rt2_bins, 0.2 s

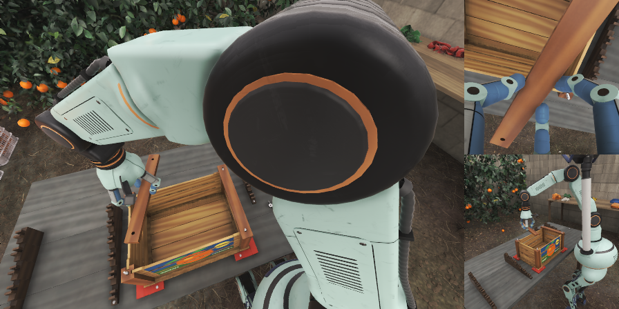R 339 351 269, 1 -1 -100, 26 96 0, 38, tips 0 -30 147, 21 13 146, -22 14 146. Base. Head -18 52. Camera 44 186 721, 59 -20 -79, -32 -95 0

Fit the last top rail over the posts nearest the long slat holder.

0 103 162 129 129 128 148 214 128 128 128 128 128 128 128 128 128 128 128 128 128 128
